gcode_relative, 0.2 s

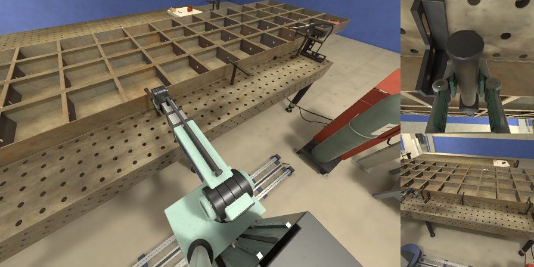R 739 -15 169, 49 -1 -87, -7 100 -5, 23. Base. Camera 16 130 823, 49 -32 -81, -55 -84 0

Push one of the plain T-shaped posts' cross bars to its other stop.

G91 G1 X-21.0 Y-2.1 Z-3.7 A0.3 B-0.1 C-0.1 S0.0
